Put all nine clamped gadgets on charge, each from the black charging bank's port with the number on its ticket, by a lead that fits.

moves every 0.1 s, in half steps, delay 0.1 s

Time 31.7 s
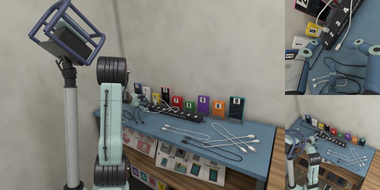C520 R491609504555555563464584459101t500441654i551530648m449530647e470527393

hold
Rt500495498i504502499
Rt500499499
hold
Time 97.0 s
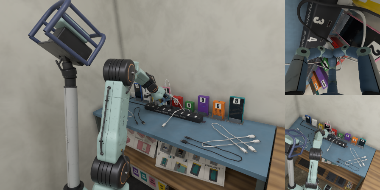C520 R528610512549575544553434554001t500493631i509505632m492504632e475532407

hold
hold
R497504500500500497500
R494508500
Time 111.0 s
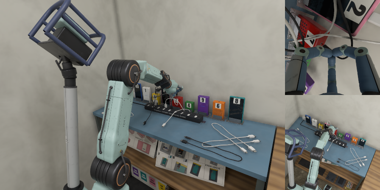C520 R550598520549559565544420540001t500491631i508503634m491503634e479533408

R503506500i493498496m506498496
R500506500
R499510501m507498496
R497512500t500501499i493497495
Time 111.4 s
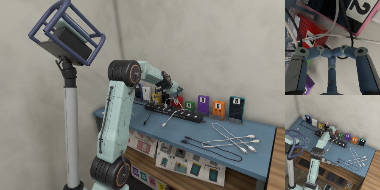C520 R550599520549559565544420540001t500492631i508503634m491503634e479533409

Rm507497495
hold
R500506503
hold
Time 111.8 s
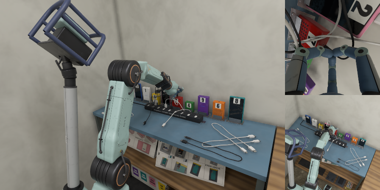C520 R550600520549559565544419540001t500492631i508503634m491504634e479533409

hold
hold
R500512500t500502499i491496494m508496494
R500516500t500505497i487494490m512494491
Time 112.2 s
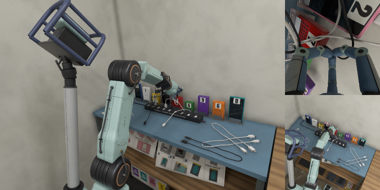C520 R550600520549559565544419540001t500492631i508503634m491504634e479533409

R500520500t500506496i485492488m515492489
R501524501m515492488
R501524501
R501526501
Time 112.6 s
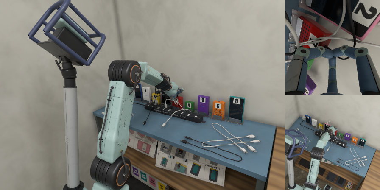C520 R550601520549558565543419540001t500494630i508504634m492505633e479534409

R500526503
R501524504
R501516504
R501508504i484490488
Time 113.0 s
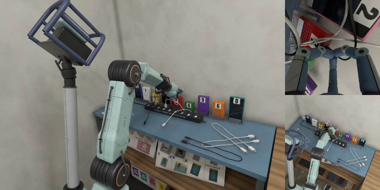C520 R550602519549558565543419539001t500495630i508505634m492507633e479534409

R501502504
R501498504
R503496503
R501496501
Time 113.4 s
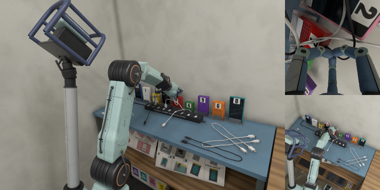C520 R550601520549559565544420540000t500493630i508503634m492504633e479534409

Rt500506496
hold
hold
R499490499t500505497i486494489m513494490
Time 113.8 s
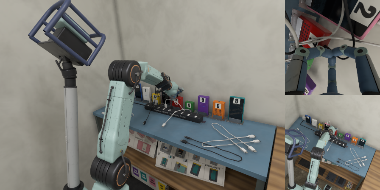C520 R550601520549559565544420540000t500492631i508502634m492503634e479534409

R494482494t500500499i494499493m506498494
R481470480t500494501i503504497m498503498
R467464463t500493501i506506499m495505499
R456464448496500501500t500494502m494505501
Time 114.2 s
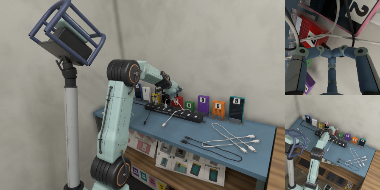C520 R548597518549559565544419540001t500491630i507503632m493503632e477532406

R449466438494500503500m496503501
R440474430489498505500
R431482422486498508500
R428494420483498511500
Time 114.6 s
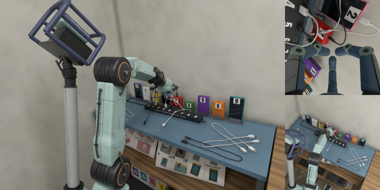C520 R537590505547562563545422544014t500485632i513507632m487508632e470527392

R429504418479496512500
R432510421479494512500
R436514428483494511500
R445514437487494510500
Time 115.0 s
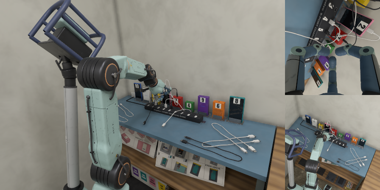C520 R520591486540574554549433555014t500485632i513508633m487508632e461525372

R456512448490494510500
R474508470
hold
hold
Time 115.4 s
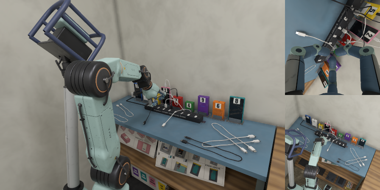C520 R512593476535579551550438560014t500485632i513508633m487508632e459526366

hold
hold
B500504500
B500511500
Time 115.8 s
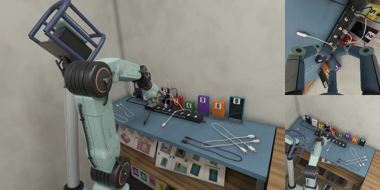C520 R512593476534579551551439561014t500485632i513508633m487508632e459526366

B500519500
B500526500
B500530500
B500532500
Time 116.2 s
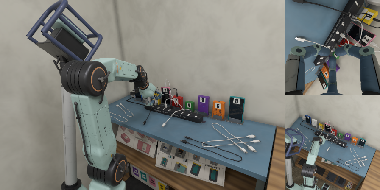C520 R506593482534579551551439561014t500485632i513508633m487508632e451526373

B500532500
B501530500
B501526500
B500520500
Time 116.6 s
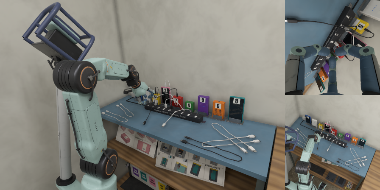C520 R495593491534579551551439561014t500485632i513508633m487508632e441526382

B500513500
hold
hold
R503500497
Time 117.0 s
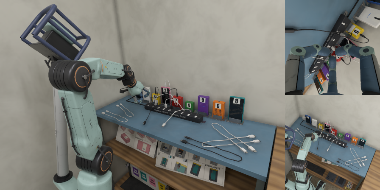C520 R492593495534579551551439561014t500485632i513508633m487508632e439526384

hold
hold
hold
R520512489486504503500
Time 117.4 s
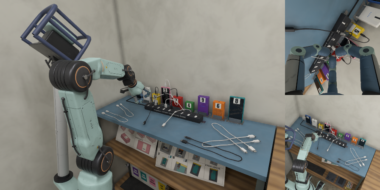C520 R492593494534579551551439561014t500485632i513508633m487508632e439526384

R539524479470508507500
R547530477462508512500
R547530474456508515500
R549530475453508520500
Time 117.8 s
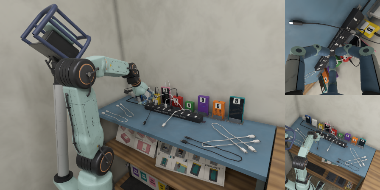C520 R500598489531590531557457570014t500485632i513508633m487508632e442525397

R551532475450506526500
R550532477451506530500
R547532477454504533500
R549532475457504539500
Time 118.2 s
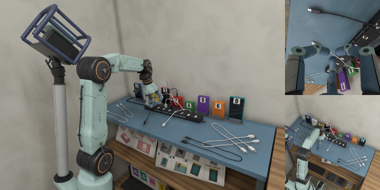C520 R510605483512599496565496576014t500485632i513508633m487508632e455530419

R549536475460504542500
R547538477467504540500
R544540477471504539500
R537542478477504536500
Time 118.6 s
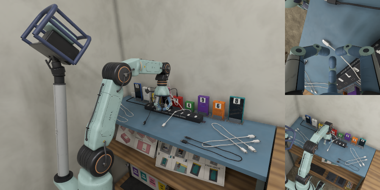C520 R518611478485595472563531571014t500485632i513508633m487508632e470540433

R529542484483504528500
R516526490490502515500
hold
hold
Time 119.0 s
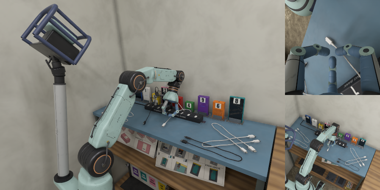C520 R524619474465585460556553564014t500485632i513508633m487508632e483552441

hold
R493510493503498497500
R486520486506494494500
R481526480507492493500
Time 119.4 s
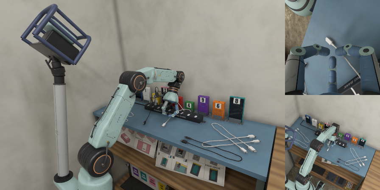C520 R523620473466586461556552565014t500485632i513508633m487508632e481549439

R481530480507492493500
R486528486507494496500
R492522491504496499500
R497514497501498499500
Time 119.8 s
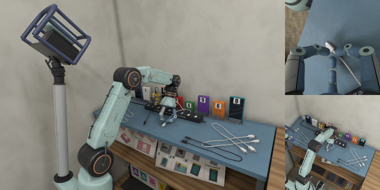C520 R520626470471588463554547570014t500485632i513508633m487508632e477545436

R500510500
hold
R500502500
hold
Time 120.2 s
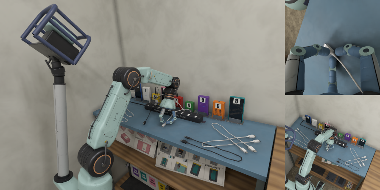C520 R520628469472589464554546571014t500485632i513508633m487508632e477545436

hold
R500502500t500505500i496498500m504497500
R499504501
Rt500505500i496498500m504497500
R500500500t500504500i496497500m505498500
Rt500504500i496497500m505498500
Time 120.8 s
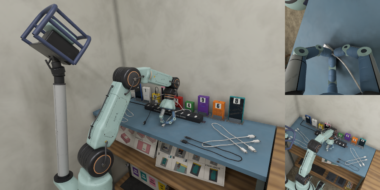C520 R519629469472589464554546571005t500490632i510506633m491505633e477545436

Rt500499500i499500499m501500499
Rt500501499i496498496m504498496
Rt500502498i494498495m505497495
hold
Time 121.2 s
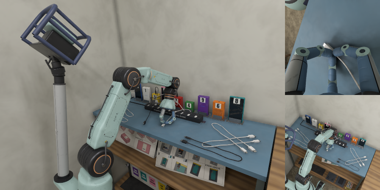C520 R519629469472589464554546571003t500491632i509505633m491505633e477545436

hold
hold
hold
R500494500
R500486500
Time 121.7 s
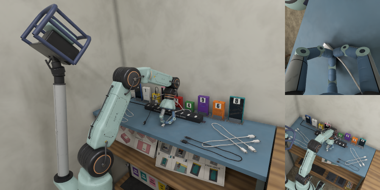C520 R519629469472589464554546571002t500493631i509504633m491504633e477545436

R500476500
R500468500
R500462500
R501462501
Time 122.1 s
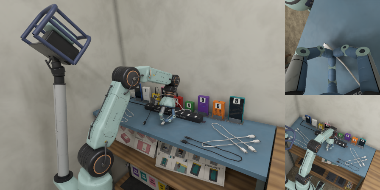C520 R519623469472589464554546571002t500493631i509504633m491504633e476544435

R500476500
R500492500
hold
hold
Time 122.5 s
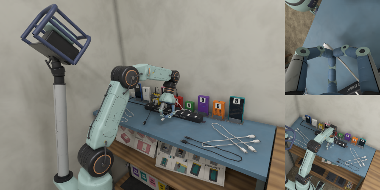C520 R519619469472589464554546571002t500493631i509504633m491504633e475543435

R500476500506500497500
R504452501514500495500
R518442507529500486500
R536444518543502481500
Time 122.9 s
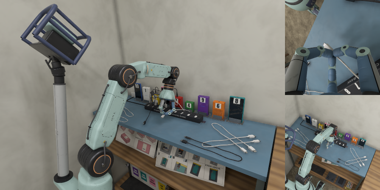C520 R520612470475592470555539574002t500493631i509504633m491504633e473541432

R553450526554502475500
R565460532557502473500
R569466534557500470500
R570468535556502466500
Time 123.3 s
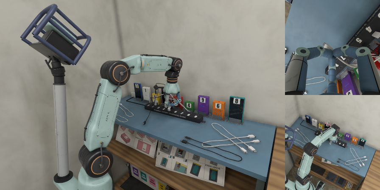C520 R533603477493599508559498580002t500493631i509504633m491504633e467535423

R571470539554504461500
R571474542550504460500
R573482546544506463500
R567496549537508467500
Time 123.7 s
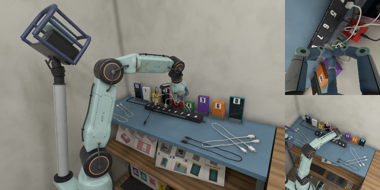C520 R549596487519588544554453570002t500493631i509504633m491504633e462531418

R560510551529508472500
R549518548520506478500
R540522545514504483500
R535526542512504486500
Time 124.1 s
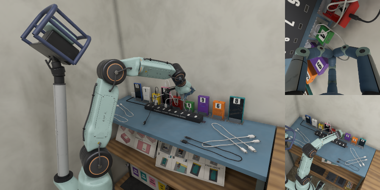C520 R561597497536573558546432557002t500493631i509504633m491504633e464532419

R529524539509504489500
R522520531506504492500
R514510517
hold
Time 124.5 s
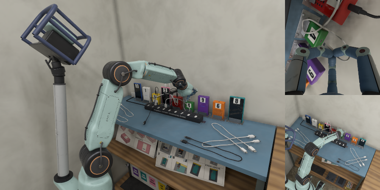C520 R567601505543567561542426552002t500493631i509504633m491504633e469535423

hold
hold
R497502500501502496500
R494506500503504494500
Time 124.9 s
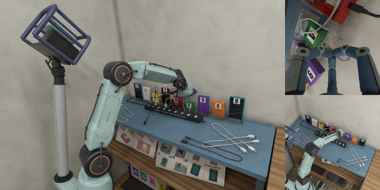C520 R568602505544566561542425551002t500493631i509504633m491504633e469536423

R490506501503506492500
R490508498502508490500
R492508497502508490500
R493506498503506492500
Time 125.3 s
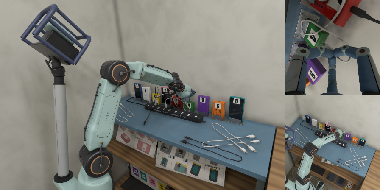C520 R566603505552561560539421547002t500493631i509504633m491504633e466534422

R499506501
R507506502
R510506502
R508504500
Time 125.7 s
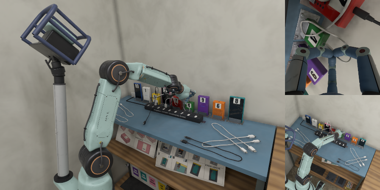C520 R567604505553560560538420546002t500493631i509504633m491504633e467534423

R503504500
R500508500
R499510501
R499512501
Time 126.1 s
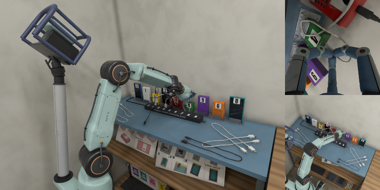C520 R567605505554560560538420546002t500493631i509505633m491504633e467535423

Ri495497497
R499510501
hold
hold
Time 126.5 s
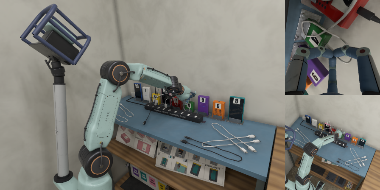C520 R567605505554559560538420546002t500493631i508505633m491505633e467535423

R500512503t500502499i494496496m507496496
R500516503t500505497i490494492m511494492
R499520501t500506496i488492490m513492490
R499522501
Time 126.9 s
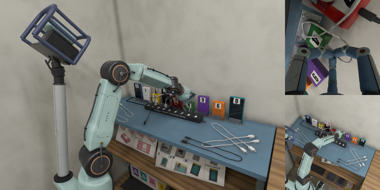C520 R567606505554559560538420546001t500495630i509505633m491505633e467535423

R500524503i487492490
R500526503t500505497
R500526503m514491490
R501524504t500504497
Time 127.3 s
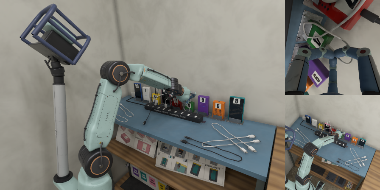C520 R567607504554559560537419546001t500497630i508508632m491507633e467535423

R501516504
R501512504
hold
hold
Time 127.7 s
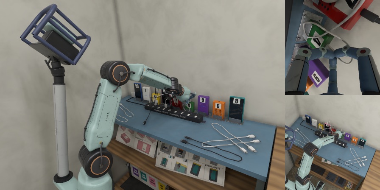C520 R567607504554559560538419546001t500497630i508507632m491507633e467535423

R501502501500500500500
hold
Rm514491489
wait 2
R501510501499500501500
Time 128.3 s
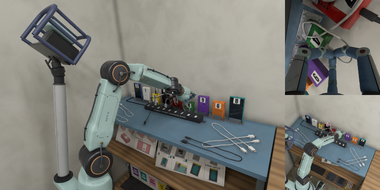C520 R567606504554559560537419546001t500495630i508506633m491505633e467535423

R501514504497500503500
R501510504
R501506504
R501502504
